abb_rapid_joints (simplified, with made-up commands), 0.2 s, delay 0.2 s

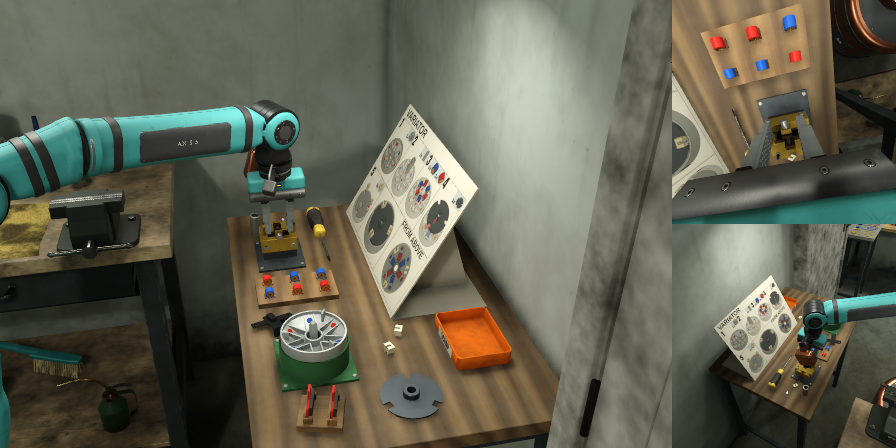R joints -40 7 92 0 81 -63, 569 434 96, 0 0 -100, -97 -23 0, 34. Camera 748 -791 826, -4 86 -51, 100 4 -2
MoveAbsJ [-40.5,7.0,92.2,0.1,80.9,-62.6], v10, fine, tool0;
g_MoveTo 33.9;

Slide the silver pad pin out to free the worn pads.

MoveAbsJ [-40.5,7.2,93.9,0.0,78.9,-62.6], v60, fine, tool0;
g_MoveTo 23.8;
